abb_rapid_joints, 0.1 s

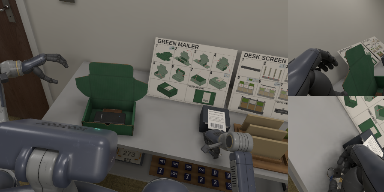R joints 94 67 -69 102 76 -77 -18, 428 -440 759, 3 -10 -99, 96 27 0, 23, tips 16 20 107, 17 74 108, 6 44 75, -10 40 67, -22 39 59. L joints 31 66 -9 65 94 -89 -31, 587 203 986, 15 -76 -63, -51 49 -71, 62, tips 15 -8 124, 21 -85 125, 4 -85 125, -12 -87 122, -28 -88 109. Torso joints 341. Base. Camera -142 -133 1568, 73 -1 -68, 4 -100 6
T_ROB_R: MoveAbsJ [93.8,67.5,-68.9,102.0,75.6,-76.6,-17.6], vmax, fine, tool0;
T_ROB_R: g_MoveTo 23.1;
T_ROB_R: Set_thumb [16.5,20.5,106.7];
T_ROB_R: Set_index [16.9,73.6,107.7];
T_ROB_R: Set_middle [6.2,43.5,74.6];
T_ROB_R: Set_ring [-9.9,40.1,66.6];
T_ROB_R: Set_little [-21.7,39.3,59.1];
T_ROB_L: MoveAbsJ [31.2,66.2,-8.9,65.3,94.3,-89.3,-31.1], vmax, fine, tool0;
T_ROB_L: g_MoveTo 62.2;
T_ROB_L: Set_thumb [15.0,-8.0,124.3];
T_ROB_L: Set_index [20.9,-85.1,125.1];
T_ROB_L: Set_middle [4.3,-85.4,125.1];
T_ROB_L: Set_ring [-12.2,-86.7,121.6];
T_ROB_L: Set_little [-27.7,-88.2,109.1];
Set_torso [341.0];
Set_base [0.0,0.0,0.0];

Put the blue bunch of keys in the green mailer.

T_ROB_R: MoveAbsJ [94.5,65.4,-70.4,102.0,73.9,-75.5,-18.7], vmax, fine, tool0;
T_ROB_R: g_MoveTo 23.5;
T_ROB_R: Set_thumb [16.9,20.5,106.0];
T_ROB_R: Set_index [16.9,73.5,107.4];
T_ROB_R: Set_middle [5.8,43.3,73.9];
T_ROB_R: Set_ring [-9.9,40.2,66.7];
T_ROB_R: Set_little [-21.5,39.3,58.6];
T_ROB_L: g_MoveTo 62.5;
T_ROB_L: Set_thumb [14.7,-7.9,124.3];
T_ROB_L: Set_index [20.9,-85.3,125.1];
T_ROB_L: Set_middle [4.3,-85.2,125.0];
T_ROB_L: Set_ring [-12.2,-86.5,121.6];
T_ROB_L: Set_little [-27.8,-88.9,109.0];
Set_base [-0.1,0.2,0.0];
